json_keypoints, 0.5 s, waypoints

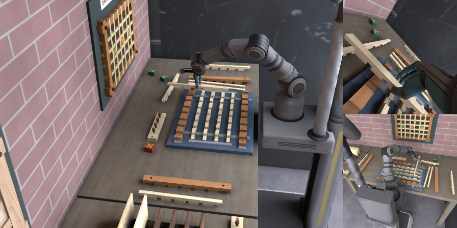R 500 -158 75, 1 0 -100, -1 -100 0, 12, tips 12 25 104, 18 50 105, 3 50 105. Base. Camera 275 1659 1072, 17 -83 -54, -98 -18 -2
{"arm": {"points": [498.8, -157.5, 195.0, 500.1, -141.7, 75.0, 499.7, -174.1, 75.1], "thumb": [12.4, 25.3, 104.0], "index": [18.0, 50.4, 105.0], "middle": [3.4, 50.2, 105.2]}, "base": [0.0, 0.0, 0.000]}

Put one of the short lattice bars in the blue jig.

{"arm": {"points": [400.8, -141.3, 180.2, 400.3, -126.6, 60.2, 400.2, -155.9, 60.2], "thumb": [12.4, 27.5, 103.5], "index": [17.9, 49.3, 104.6], "middle": [3.4, 49.7, 105.1]}, "base": [0.1, 0.0, 0.000]}
